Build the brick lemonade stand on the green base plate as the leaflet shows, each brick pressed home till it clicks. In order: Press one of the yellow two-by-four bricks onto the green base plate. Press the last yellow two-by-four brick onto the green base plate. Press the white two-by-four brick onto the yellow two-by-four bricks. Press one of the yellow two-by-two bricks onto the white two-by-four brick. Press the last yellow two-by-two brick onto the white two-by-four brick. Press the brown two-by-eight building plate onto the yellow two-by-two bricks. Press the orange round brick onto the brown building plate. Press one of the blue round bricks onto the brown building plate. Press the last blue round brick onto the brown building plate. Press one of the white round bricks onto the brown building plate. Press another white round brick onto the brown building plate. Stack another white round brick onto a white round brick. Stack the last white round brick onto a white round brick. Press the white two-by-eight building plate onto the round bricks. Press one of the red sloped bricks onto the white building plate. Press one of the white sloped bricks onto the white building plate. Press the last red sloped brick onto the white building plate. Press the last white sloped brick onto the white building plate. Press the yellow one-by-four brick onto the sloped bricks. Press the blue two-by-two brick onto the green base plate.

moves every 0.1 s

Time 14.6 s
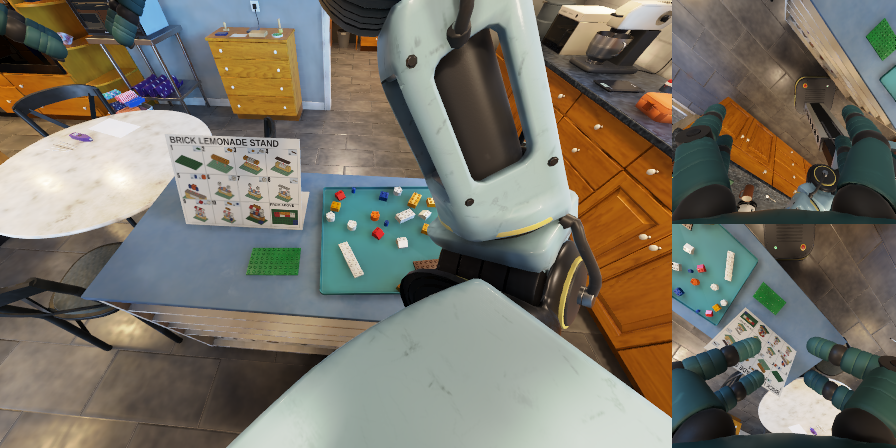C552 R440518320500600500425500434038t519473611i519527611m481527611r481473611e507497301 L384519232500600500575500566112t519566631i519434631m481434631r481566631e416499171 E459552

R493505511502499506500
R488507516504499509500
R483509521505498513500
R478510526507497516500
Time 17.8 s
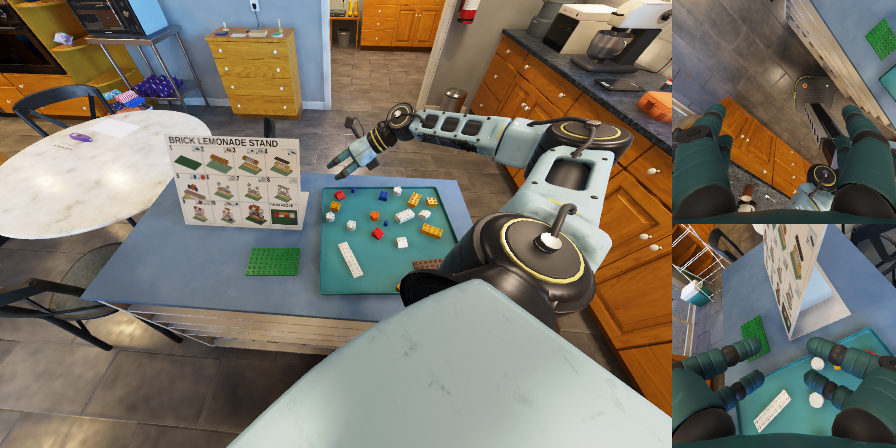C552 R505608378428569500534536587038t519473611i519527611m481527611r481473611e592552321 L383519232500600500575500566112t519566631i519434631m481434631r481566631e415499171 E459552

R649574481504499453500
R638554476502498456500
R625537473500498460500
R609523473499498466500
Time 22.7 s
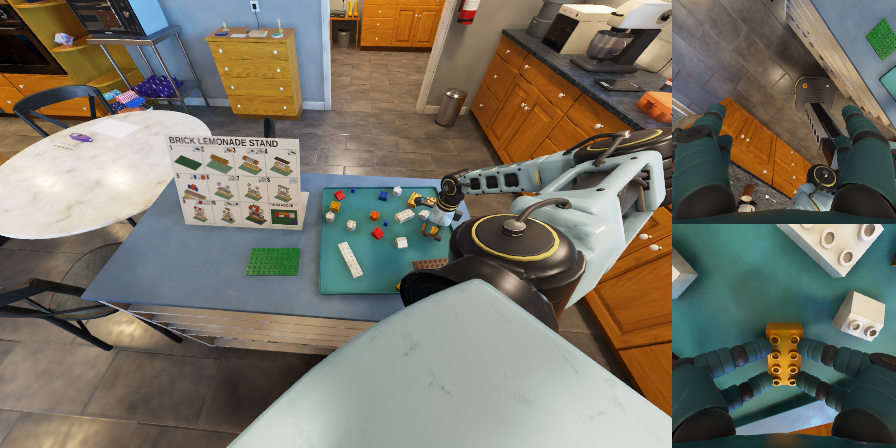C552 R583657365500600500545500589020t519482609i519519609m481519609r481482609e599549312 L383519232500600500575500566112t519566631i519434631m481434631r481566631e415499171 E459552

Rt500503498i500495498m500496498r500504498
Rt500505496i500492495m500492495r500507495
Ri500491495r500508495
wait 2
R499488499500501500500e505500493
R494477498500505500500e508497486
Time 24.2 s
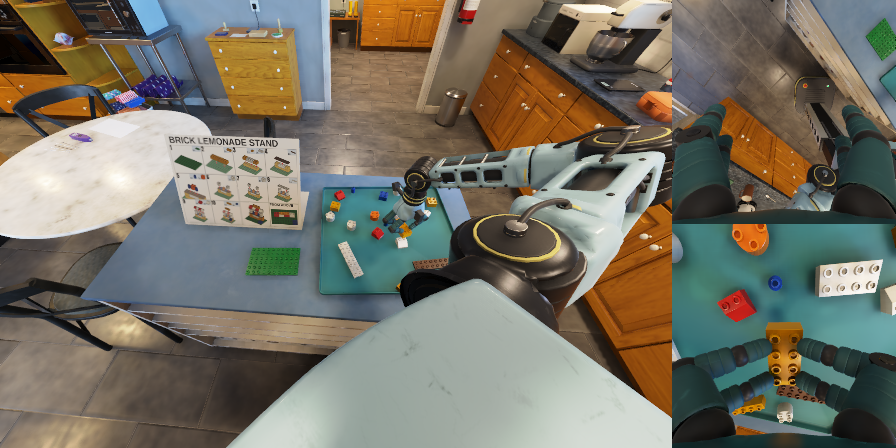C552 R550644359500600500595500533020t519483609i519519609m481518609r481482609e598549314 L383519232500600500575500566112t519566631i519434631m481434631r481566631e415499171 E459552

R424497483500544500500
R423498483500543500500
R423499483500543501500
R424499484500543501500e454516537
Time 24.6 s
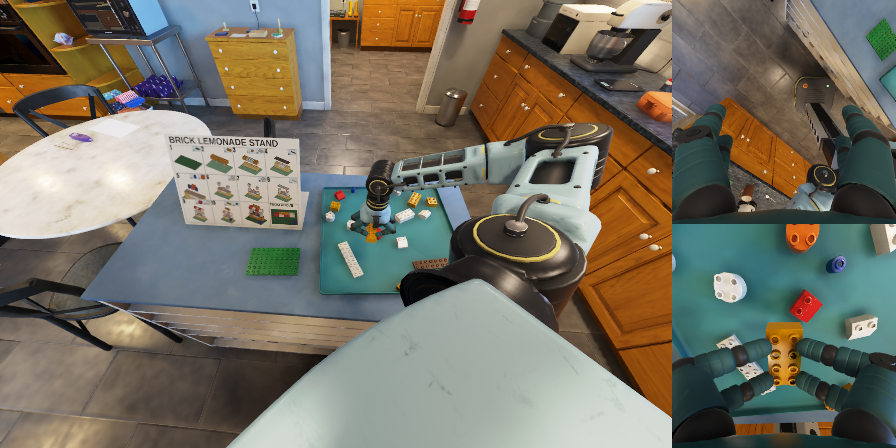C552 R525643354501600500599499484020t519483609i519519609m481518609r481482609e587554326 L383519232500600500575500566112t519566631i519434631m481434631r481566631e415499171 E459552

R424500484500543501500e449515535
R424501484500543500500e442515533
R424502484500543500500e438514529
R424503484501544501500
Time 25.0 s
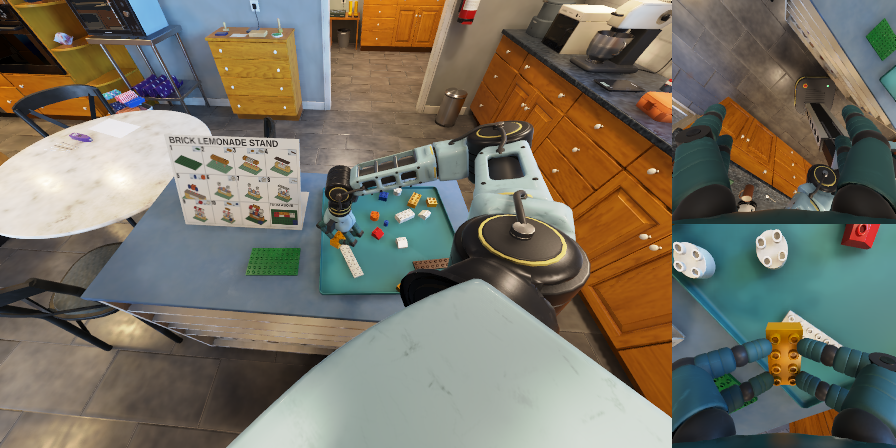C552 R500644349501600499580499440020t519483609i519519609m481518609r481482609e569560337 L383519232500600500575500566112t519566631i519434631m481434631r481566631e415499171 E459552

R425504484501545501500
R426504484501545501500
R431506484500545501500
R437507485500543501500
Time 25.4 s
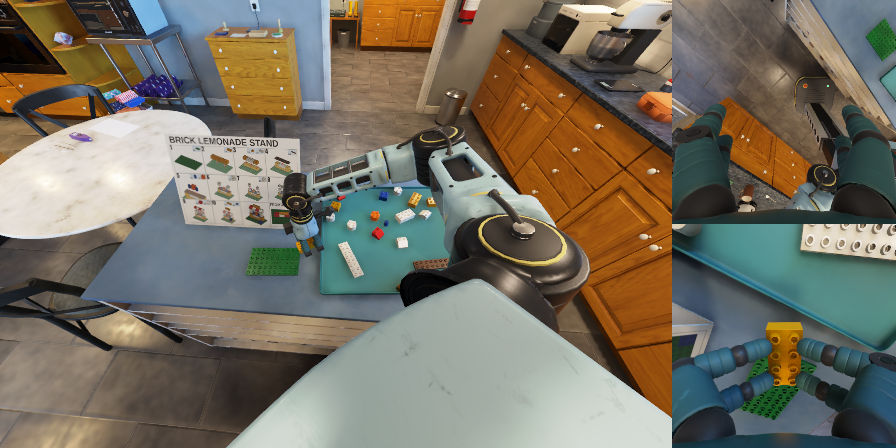C552 R476646344501600500541500409020t519483609i519519609m481518609r481482609e548565342 L384519232500600500575500566112t519566631i519434631m481434631r481566631e416499171 E459552

R449508488500538501500
R462508491501531501500
R478506495501520501500
hold
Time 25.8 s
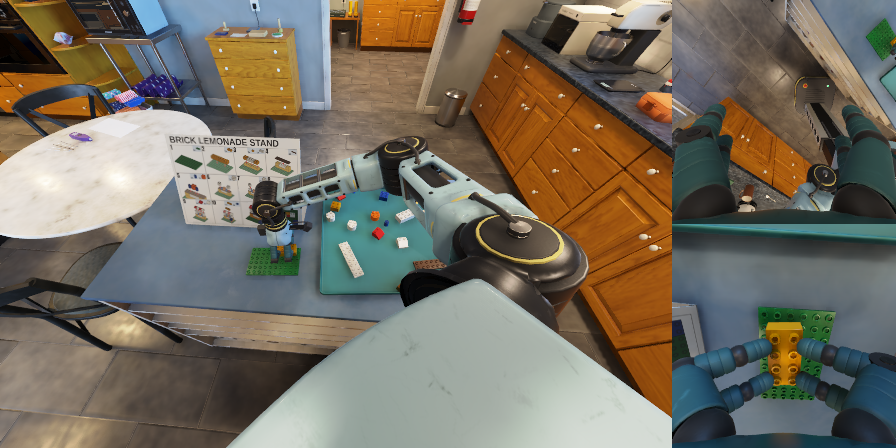C552 R461648341501600500504500400020t519483609i519519609m481518609r481482609e534569341 L384519232500600500575500566112t519566631i519434631m481434631r481566631e416499171 E459552

R498501499500504501500
hold
R501500500
hold
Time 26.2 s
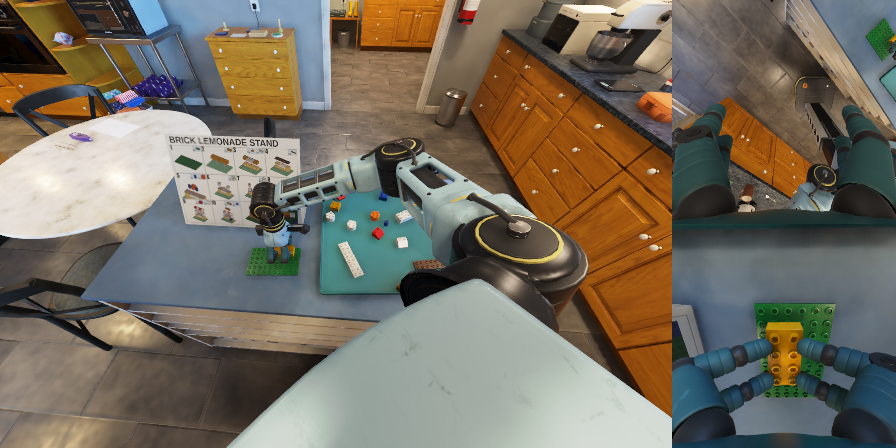C552 R460649341500600500501500400020t519483609i519519609m481518609r481482609e533570341 L384519232500600500575500566112t519566631i519434631m481434631r481566631e415499171 E459552

R500501501
R499504502
R498508502500501500500
R499512502
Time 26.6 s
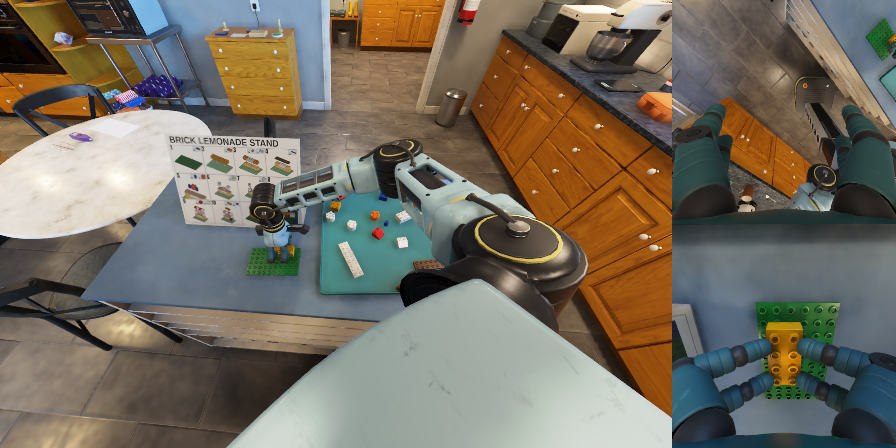C552 R460650341500600500500500400020t519483609i519519609m481518609r481482609e532570340 L384519232500600500575500566112t519566631i519434631m481434631r481566631e416499171 E459552

R500513501
R501512500
R501509500500500500500
hold
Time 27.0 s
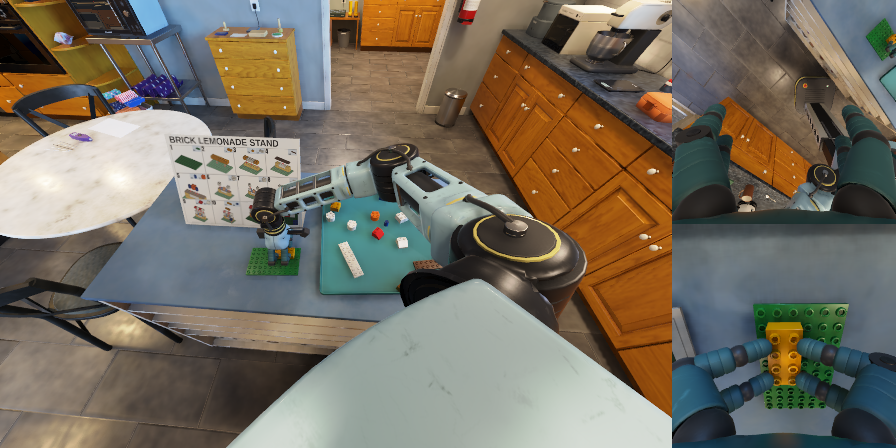C552 R460654342500600499500499400020t519483609i519519609m481518609r481482609e531572339 L384519232500600500575500566112t519566631i519434631m481434631r481566631e416499171 E459552

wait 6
Rt500505497i500491494m500491494
hold
hold
R502500499
hold
R501502499
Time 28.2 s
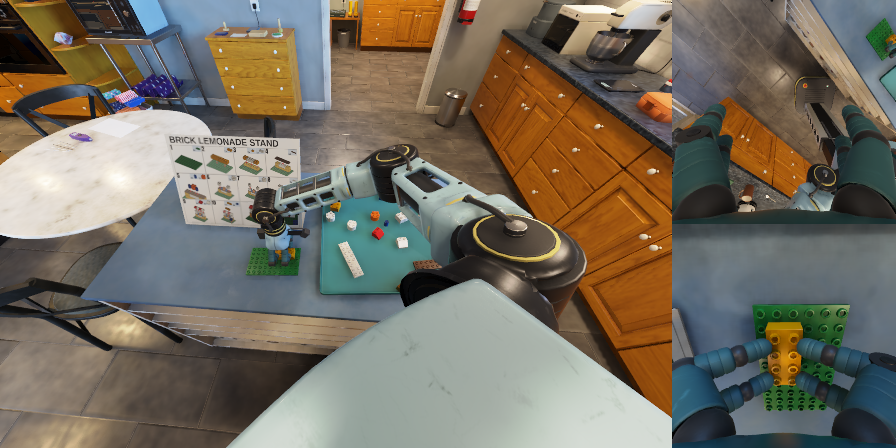C552 R460655342500600499500499400020t519482609i519518609m481518609r481482609e531572339 L384519232500600500575500566112t519566631i519434631m481434631r481566631e416499171 E459552

R501503499
R501505499
R501507499
R501509499
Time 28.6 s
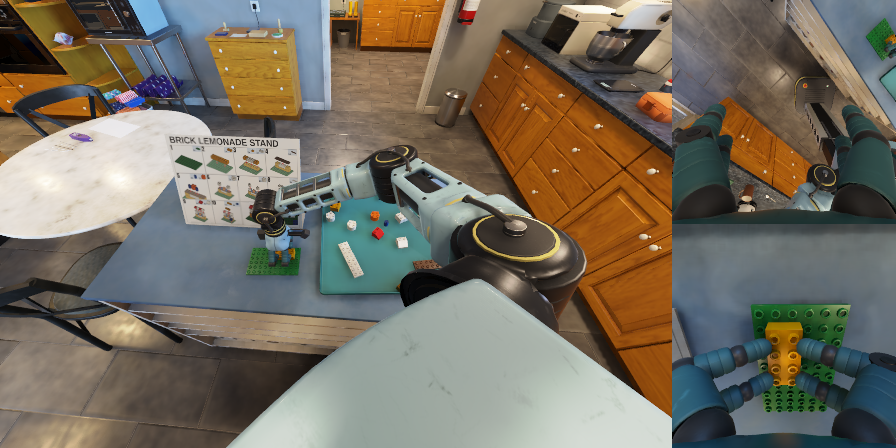C552 R459655342500600500500500400020t519482609i519518608m481518608r481482609e531573339 L384519232500600500575500566112t519566631i519434631m481434631r481566631e415499171 E459552

R501511499
R501514500
R501515500i500492496m500492496r500508496
hold
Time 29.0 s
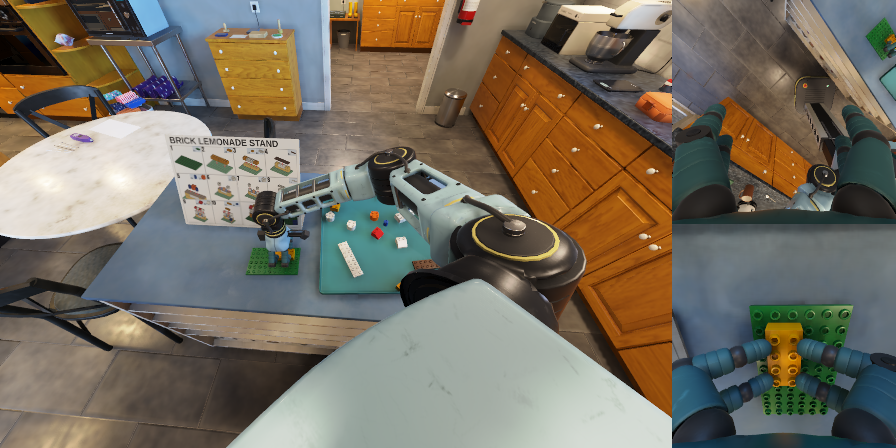C552 R459657342500600500500500400020t519482608i519518608m481518608r481482608e530574340 L383519232500600500575500566112t519566631i519434631m481434631r481566631e415499172 E459552

hold
R501513500499500499500
hold
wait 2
R501506500t500503499i500496498m500496498r500504498
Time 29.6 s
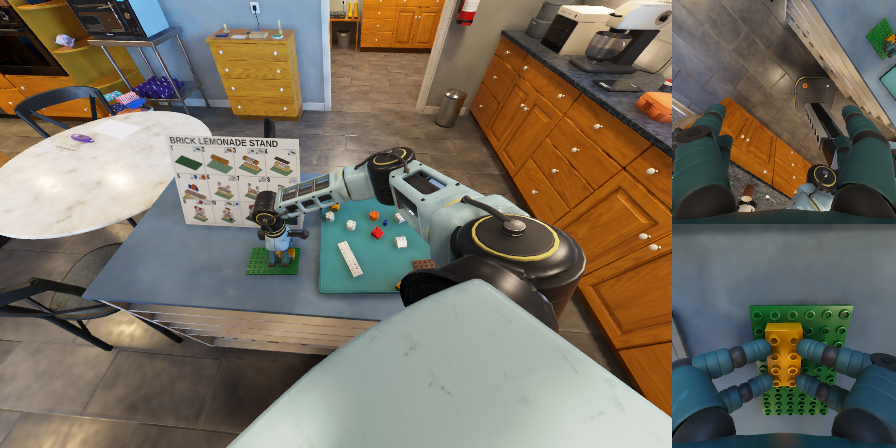C552 R459657343500600500500500400020t519482607i519518607m481518607r481482607e529574340 L383519232500600500575500566112t519566631i519434631m481434631r481566631e414499173 E459552

R501501500t500500501i500501500m500500501r500500501
R501498500t500498500i500502500m500502500r500498500
R501497500t500495500i500504500m500504500r500496500
R501495499t500493501i500505501m500506501r500493501
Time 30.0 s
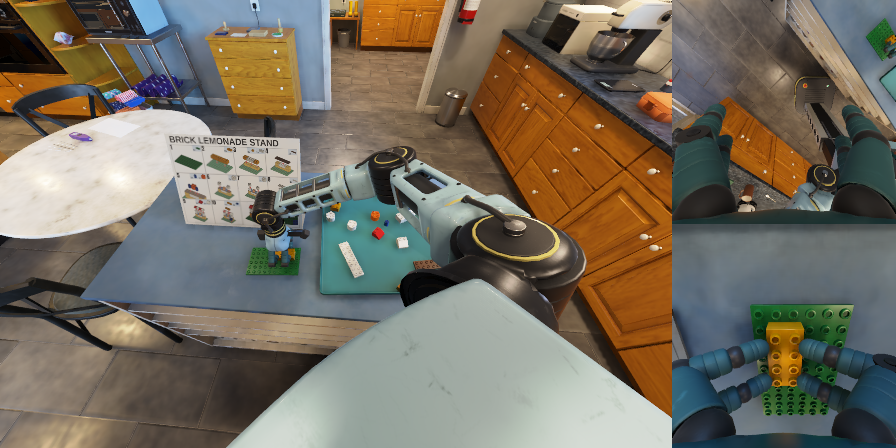C552 R460656342501600499500499400025t519479608i519521607m481520607r481480607e531573339 L383519232500600500575500566112t519566631i519434631m481434631r481566631e416499171 E459552

R503492499t500495502i500505502m500507502r500494502
R506484501501503500500t500497502m500504502
R512478505501508501500
R527475513501518501500
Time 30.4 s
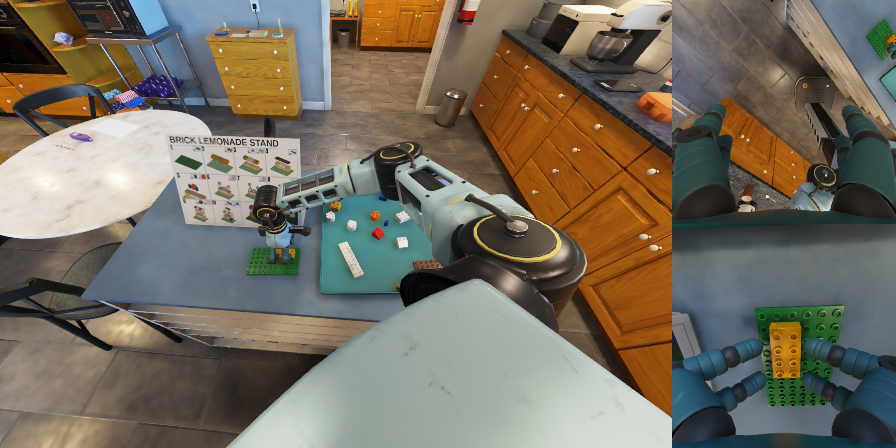C552 R462651343500600500495500400033t519475610i519524609m481525609r481475609e533571340 L384519232500600500575500566112t519566631i519434631m481434631r481566631e416499171 E459552

R543477522500527500500
R557482529500533500500e553484504
R565487532499536500500e557483500
R569491534499536500500
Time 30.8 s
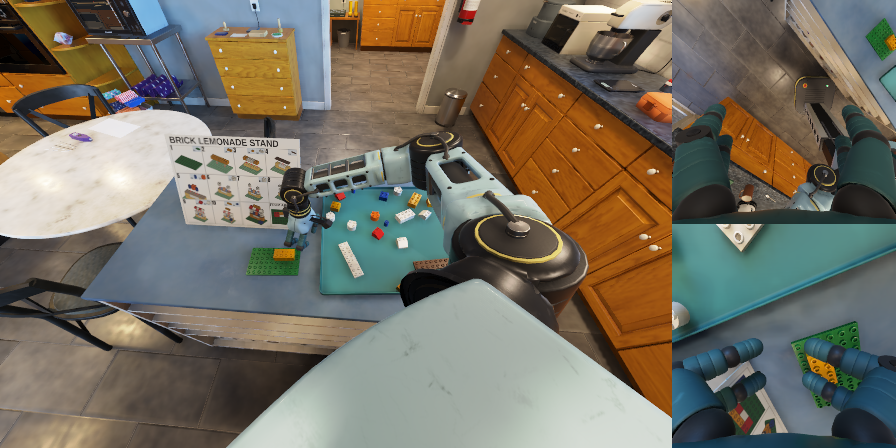C552 R479646352499600500460500408033t519475610i519525609m481525609r481475609e549567341 L384519232500600500575500566112t519566631i519434631m481434631r481566631e415499171 E459552

R571494535499535499500
R571496535500534499500
R571497535500533499500
R570498535500533499500
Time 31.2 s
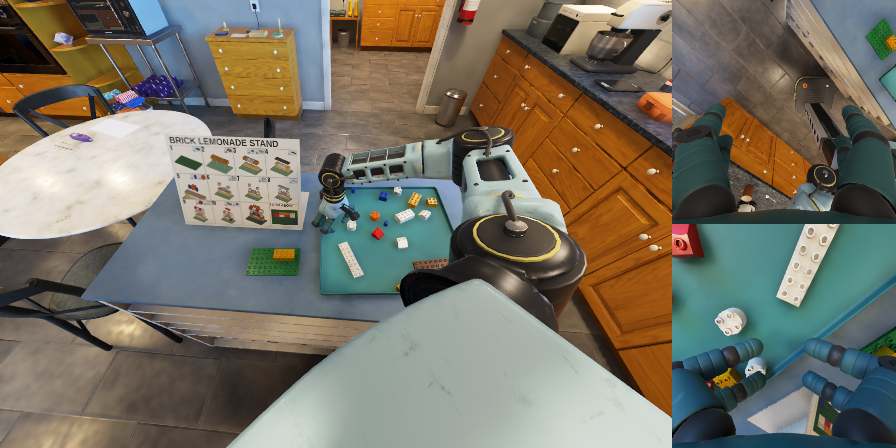C552 R502644363499600500428500431033t519475610i519525609m481525609r481475609e567562338 L384519232500600500575500566112t519566631i519434631m481434631r481566631e415499171 E459552

R571499535500532499500
R570500535500532500500
R570500535500532500500
R570501535500533499500
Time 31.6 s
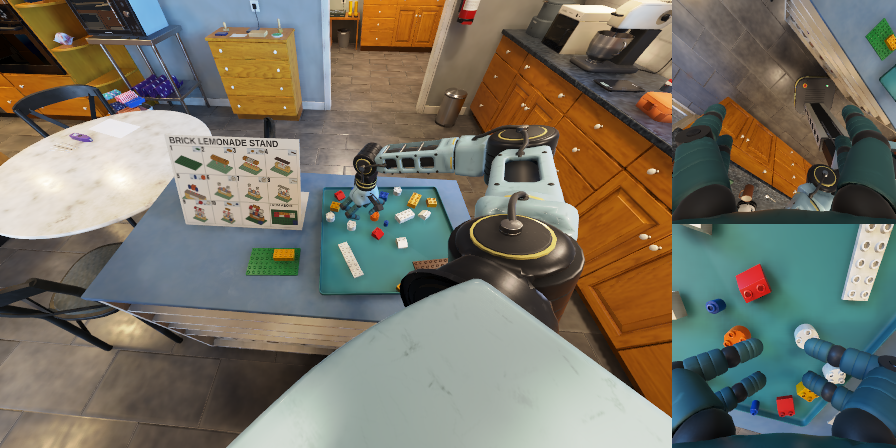C552 R525644375499600499408499461033t519475610i519525609m481525609r481475609e579558332 L383519232500600500575500566112t519566631i519434631m481434631r481566631e415499171 E459552

R570502535500533499500
R570503535501533499500
R570504535501533500500
R570504535501534499500
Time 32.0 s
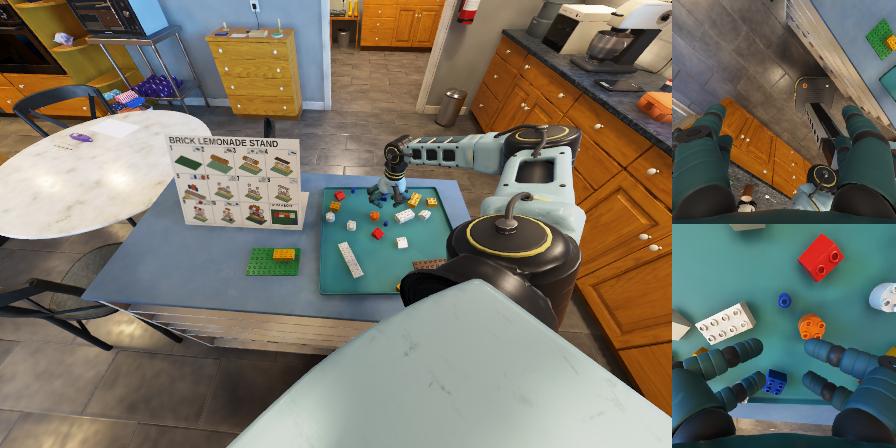C552 R547646387499600499400499498033t519475610i519525609m481525609r481475609e584556329 L383519232500600500575500566112t519566631i519434631m481434631r481566631e415499171 E459552

R569505534501534499500
R566506532501535499500
R560507529501534499500
R549508524501530499500
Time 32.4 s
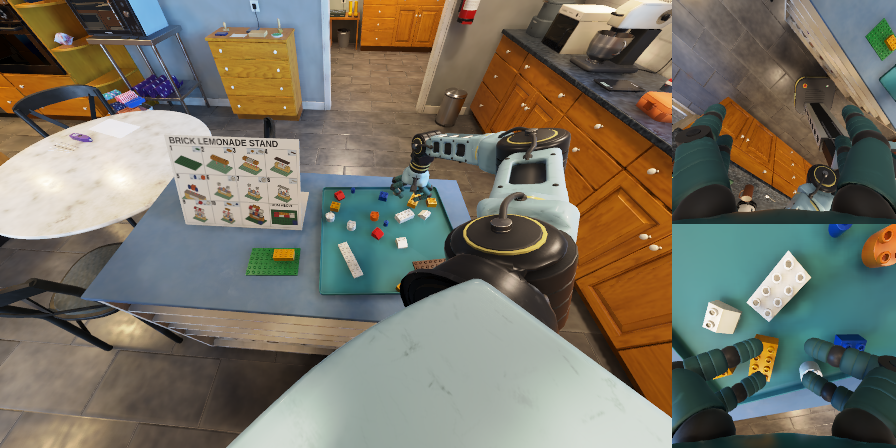C552 R569648397500600499407500536033t519475610i519525609m481525609r481475609e582558330 L383519232500600500575500566112t519566631i519434631m481434631r481566631e415499171 E459552

R536508518501524499500
R521506510501515500500
hold
hold
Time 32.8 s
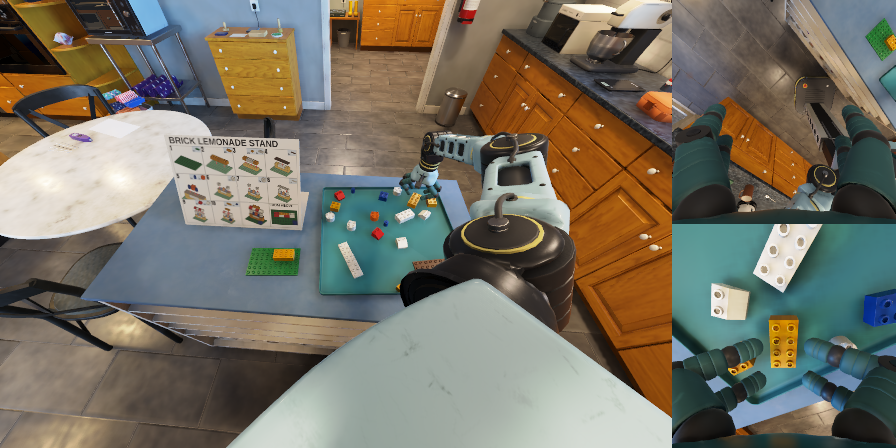C552 R576650401499600500415499552033t519475610i519525609m481525609r481475609e578562332 L383519232500600500575500566112t519566631i519434631m481434631r481566631e415499171 E459552

R500500499
R500500498500500499500
hold
hold
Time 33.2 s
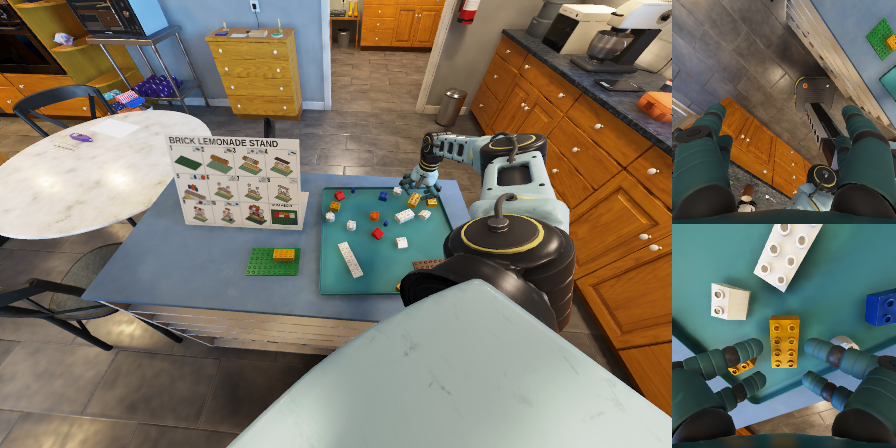C552 R576650401500600500415500552033t519475610i519525609m481525609r481475609e578562332 L383519232500600500575500566112t519566631i519434631m481434631r481566631e415499171 E459552

R499499499
R499501499t500501499i500498499m500498499r500502499
R500504499t500503498i500495498m500495498r500505498
R500509499500501500500t500501499i500498499m500498499r500502499
R501513499t500504499i500495498m500495498r500505498
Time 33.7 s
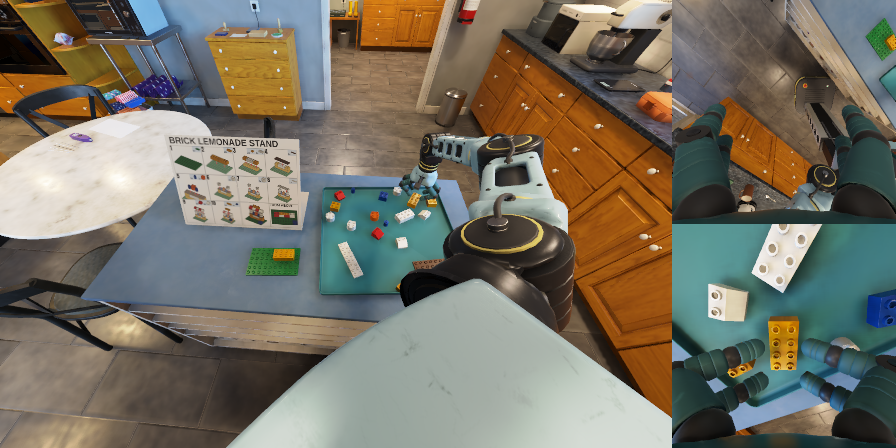C552 R576652401500600500415500552029t519477608i519522608m481522608r481478608e577563332 L383519232500600500575500566112t519566631i519434631m481434631r481566631e415499171 E459552

R501514500t500500501i500501501m500501501r500499501
R500513500
R500510499
hold
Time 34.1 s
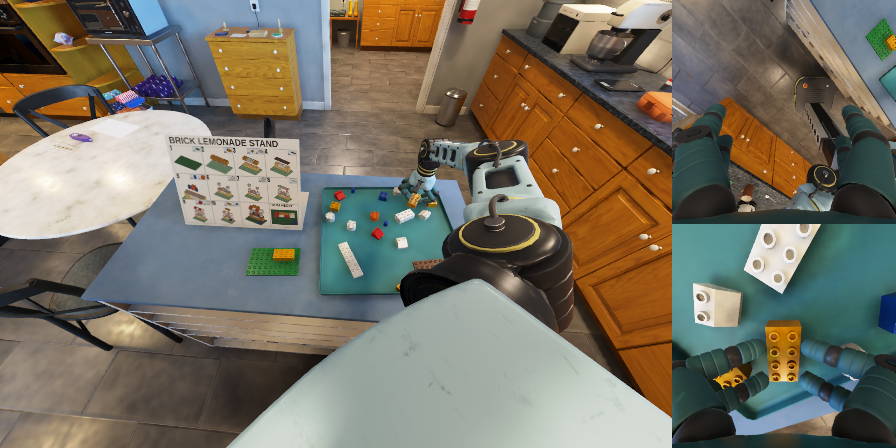C552 R576656401500600500415500553029t519477609i519522609m481523609r481478609e574566333 L383519232500600500575500566112t519566631i519434631m481434631r481566631e415499171 E459552

hold
hold
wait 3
R498499498
hold
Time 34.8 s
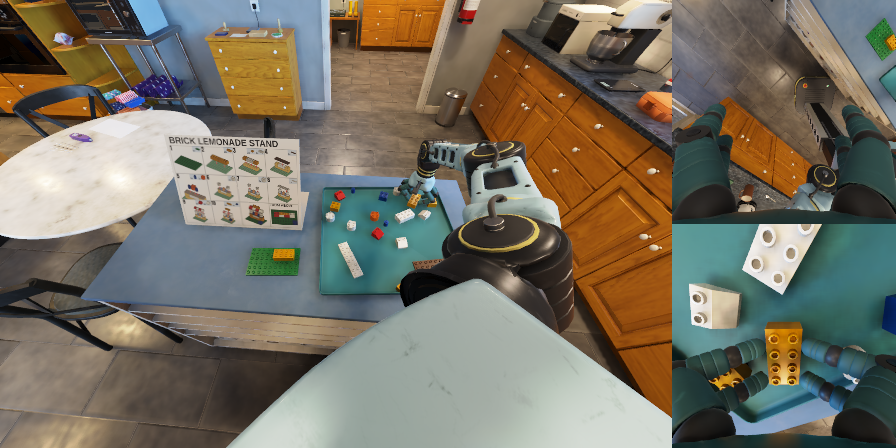C552 R576657401500600500415500553029t519477609i519522609m481523609r481477609e574567333 L383519232500600500575500566112t519566631i519434631m481434631r481566631e415499171 E459552

hold
hold
Rt500505500i500495500m500495500r500505500
R500500499
Rt500505500i500495500m500495500r500505500
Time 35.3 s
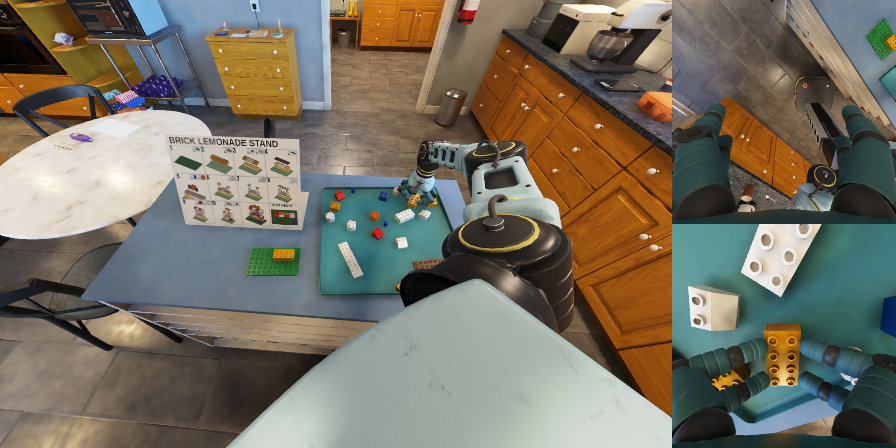C552 R576657401500600500415500553023t519480609i519520609m481520609r481480609e574566333 L383519232500600500575500566112t519566631i519434631m481434631r481566631e415499171 E459552

Rt500505500i500495500m500495500r500505500
Rt500501499i500498499m500498499r500502499
R500500499t500503498i500495497m500496497r500505497
Rt500504497i500494496m500494496r500506496
Ri500493496
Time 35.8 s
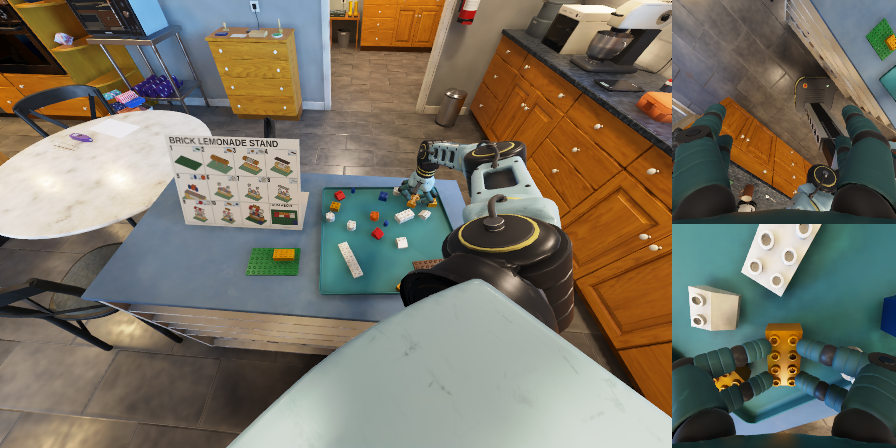C552 R576657401500600500415500553020t519482609i519518609m481518609r481482609e574567333 L383520232500600500575500566112t519566631i519434631m481434631r481566631e415499171 E459552

Rm500493496r500507496
Rt500505497i500492496
Ri500491495m500492495r500508495
hold
R499493498500499500500
R497481498500498500500
R486471493500492500500
R468467484500481500500
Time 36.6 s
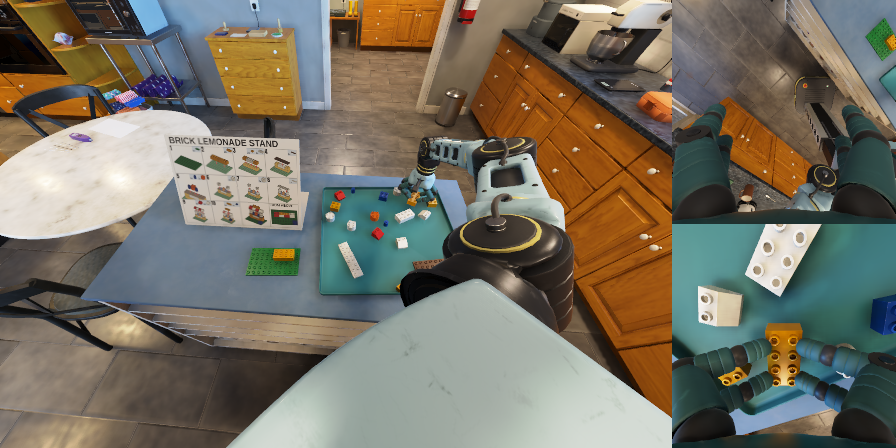C552 R574653401500600500414500551020t519482609i519518609m481518609r481482609e577563332 L383519232500600500575500566112t519566631i519434631m481434631r481566631e415499171 E459552

R450470475500471501500
R437476469500466501500
R431481467500466501500
R427485466500466500500
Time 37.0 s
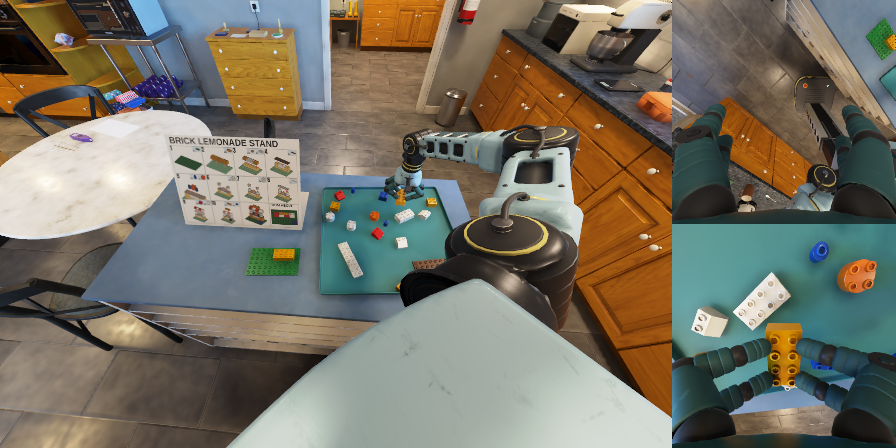C552 R556644393500600501402500519020t519482609i519518609m481518609r481482609e584557329 L383519232500600500575500566112t519566631i519434631m481434631r481566631e415499171 E459552

R426488465499467500500
R426491465499468500500
R426492465499469501500
R426493465499469501500
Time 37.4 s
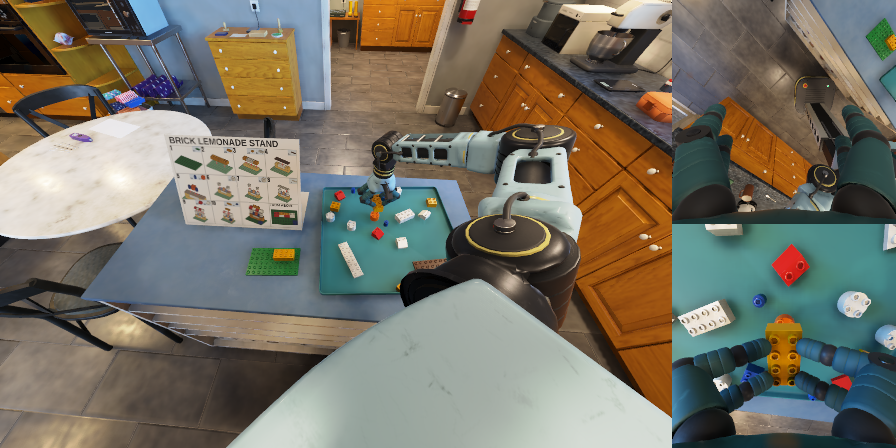C552 R532641382501600500402501483020t519482609i519518609m481518609r481482609e581557330 L383519232500600500575500566112t519566631i519434631m481434631r481566631e415499171 E459552

R427495464499469501500
R426496465500469500500e466511518
R426497465500470501500
R426497465500470501500
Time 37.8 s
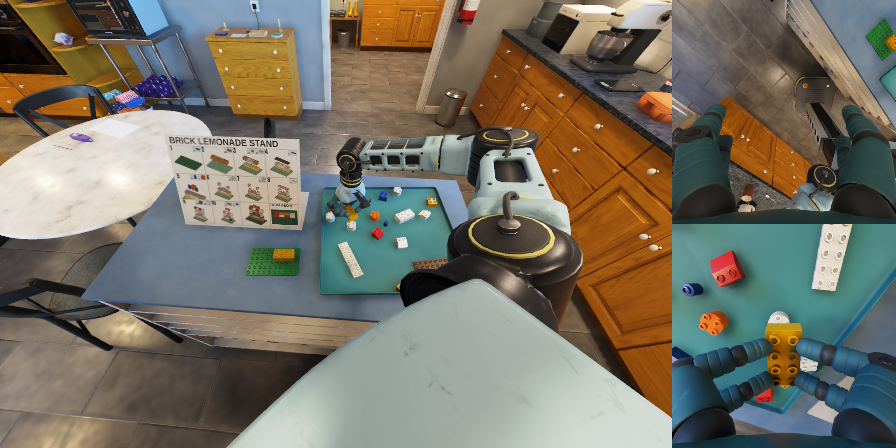C552 R508640371500600500414500450020t519482609i519518609m481518609r481482609e572561336 L383520232500600500575500566112t519566631i519434631m481434631r481566631e415499171 E459552

R427499465500470501500
R427500465500469500500
R427501465500469500500
R427503465500469500500
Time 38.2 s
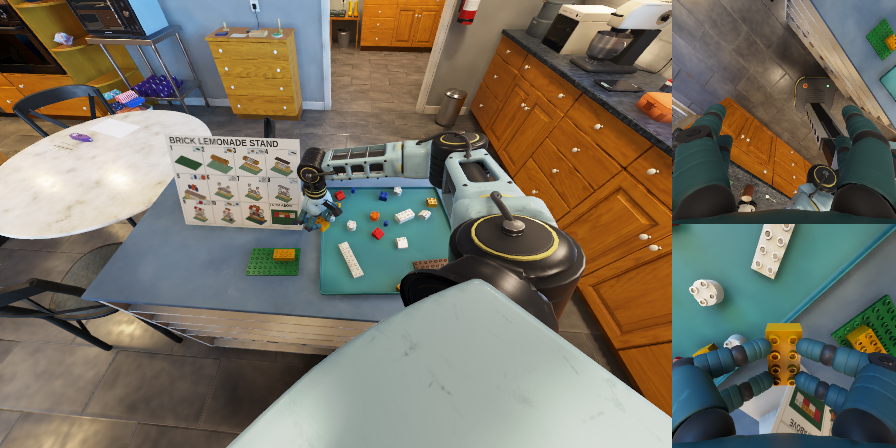C552 R484640360501600500436500423020t519482609i519518609m481518609r481482609e555566341 L384520232500600500575500566112t519566631i519434631m481434631r481566631e415499171 E459552

R428504465500468501500
R428506465500467501500e433509498
R430509466500466501500
R434512469500466501500
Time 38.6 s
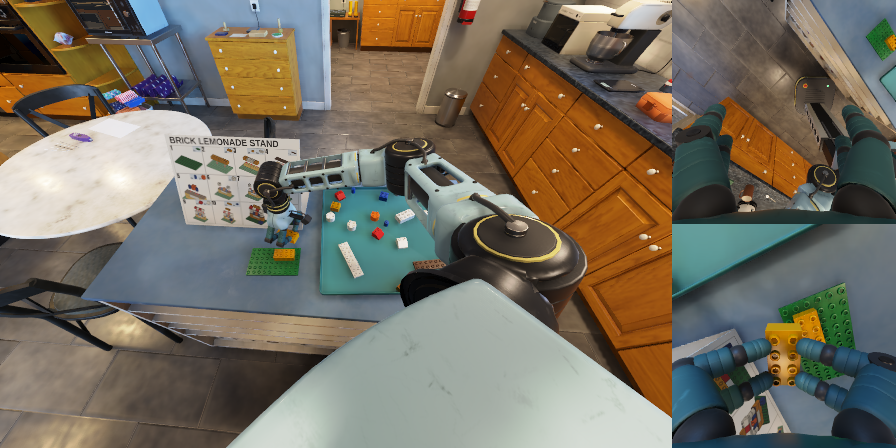C552 R460642349501600499468500405020t519482609i519518609m481518609r481482609e534570341 L384520232500600500575500566112t519566631i519434631m481434631r481566631e415499171 E459552

R444516474500470501500
R459519480501476501500
R475517487501484501500
R489511493
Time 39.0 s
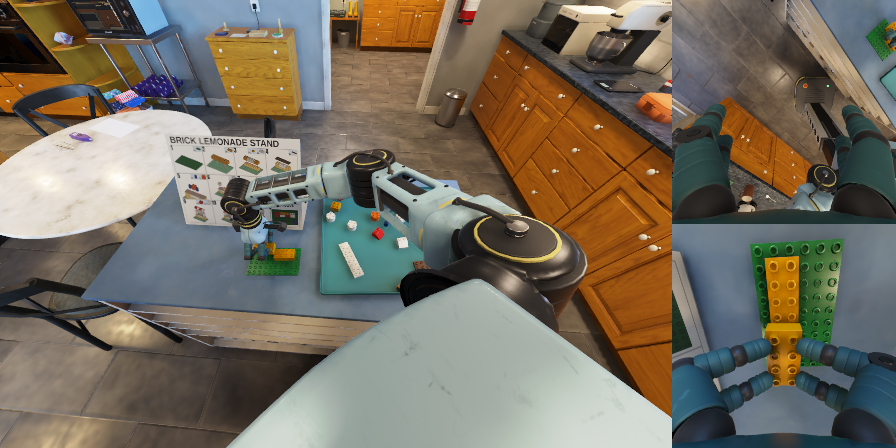C552 R445648342501600500498500400020t519482609i519518609m481518609r481482609e518573336 L384520232500600500575500566112t519566631i519434631m481434631r481566631e416499171 E459552

R497505498
hold
R501500500500500501500
hold
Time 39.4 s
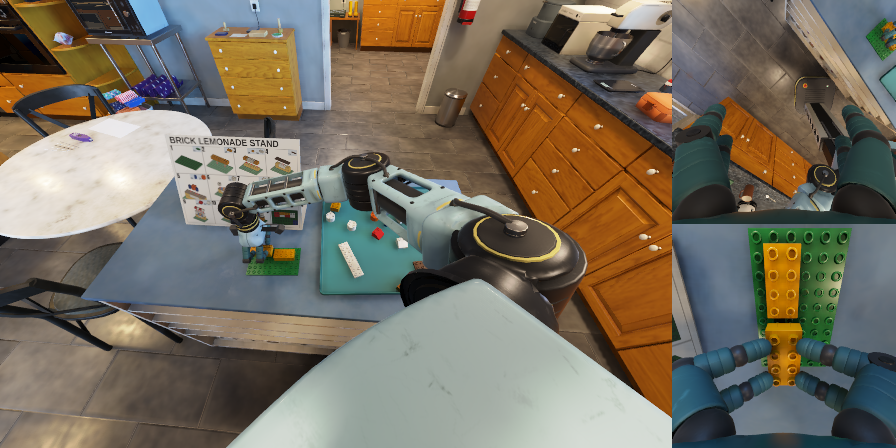C552 R443649341500600500501500400020t519482609i519518609m481518609r481482609e517574335 L384520232500600500575500566112t519566631i519434631m481434631r481566631e416499171 E459552

hold
hold
R502500501
R503500501
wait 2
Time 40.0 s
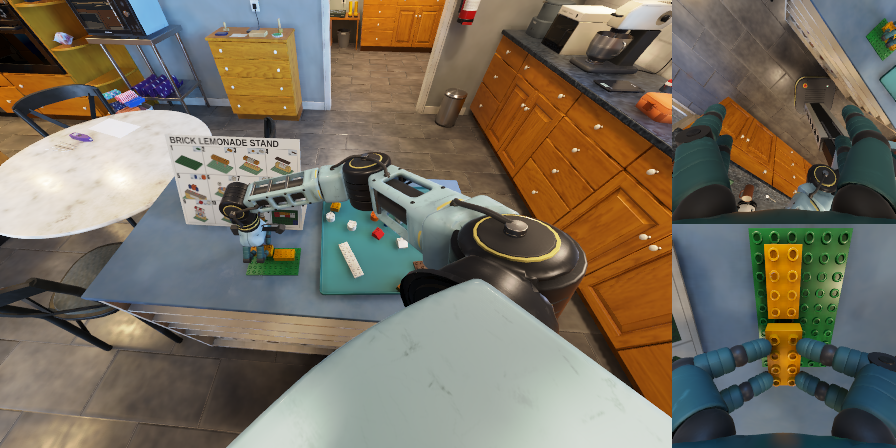C552 R444649342500600500500500400020t519482609i519518609m481518609r481482609e517574335 L384520232500600500575500566112t519566631i519434631m481434631r481566631e416499171 E459552

hold
R502502500
R502506500
R501509500
R501512500
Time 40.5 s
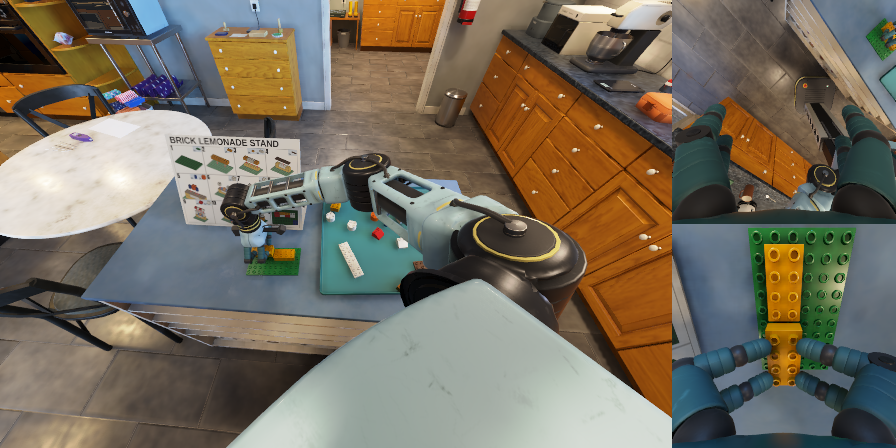C552 R444651342500600500500500400020t519482609i519518609m481518609r481482609e517574335 L384520232500600500575500566112t519566631i519434631m481434631r481566631e416499171 E459552

R501511500
R501510500
R501506500
hold
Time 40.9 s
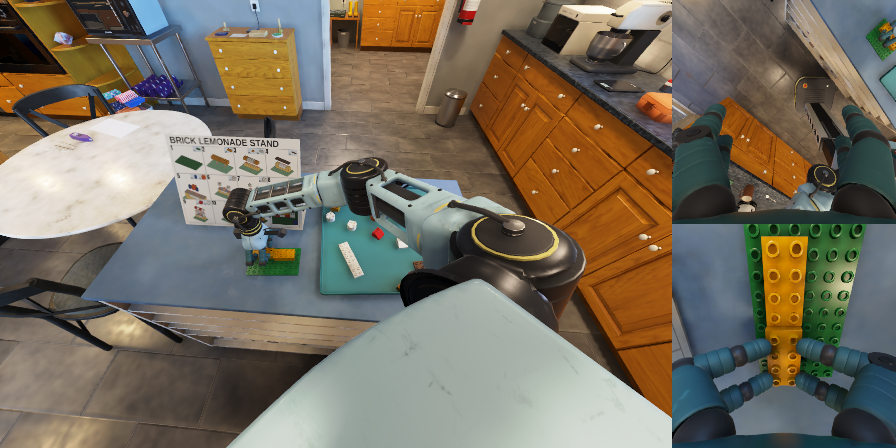C552 R444654342500600500500500400020t519482609i519518609m481518609r481482609e516576334 L384520232500600500575500566112t519566631i519434631m481434631r481566631e416499171 E459552

hold
hold
R502500499500501499500
R502501499
R502502499
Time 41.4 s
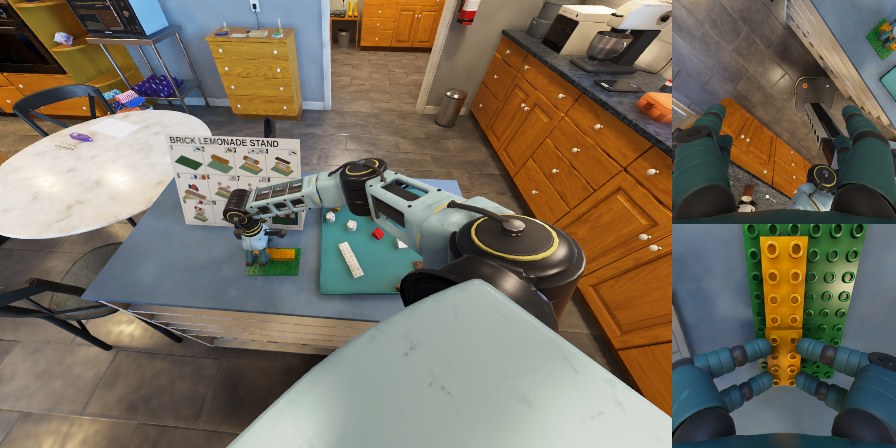C552 R444655342501600500500500400020t519482609i519518609m481518609r481482609e516576333 L384520232500600500575500566112t519566631i519434631m481434631r481566631e416499171 E459552

R502503499
R502505499
R501507500
R501509500
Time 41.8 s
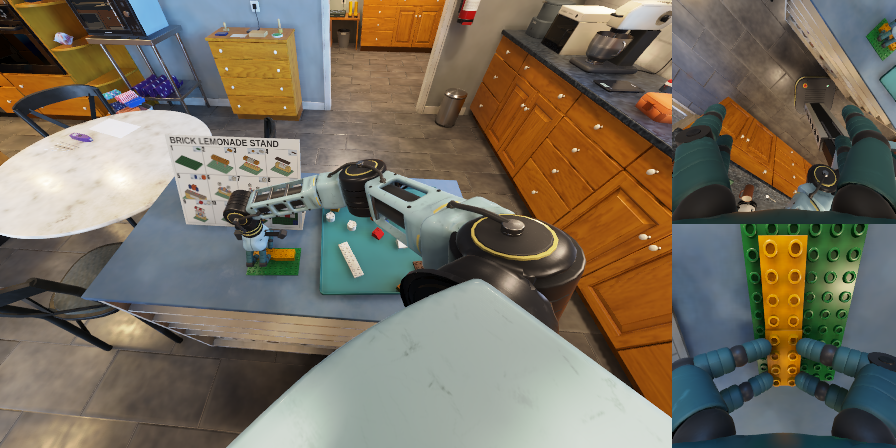C552 R444656342501600500500500400020t519482609i519518609m481518609r481482609e516576333 L384520232500600500575500566112t519566631i519434631m481434631r481566631e415499171 E459552

R501512500
R501514500
R501516500
hold
